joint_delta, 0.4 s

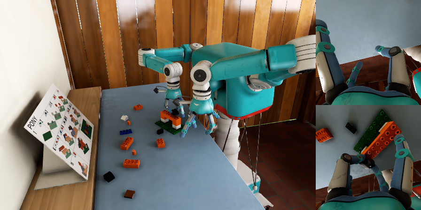R joints 96 28 -74 110 92 -88 -89, 347 -5 111, 1 0 -100, -98 -19 -1, 25, tips 0 -19 122, 75 0 122, 0 20 122, -75 0 122. L joints 133 86 -122 119 -65 75 -28, 400 337 202, 0 0 -100, 29 -96 0, 46, tips 0 30 123, 96 0 109, 0 -29 123, -96 0 109. Torso joints 303. Base. Camera 797 959 651, -32 -84 -43, -92 38 -5

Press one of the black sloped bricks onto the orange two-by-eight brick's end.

R498459490483483509446485t500522487i501500500m500469480r500500500 L500500500500500500500501i499500501m500501500r500500500 B500500500
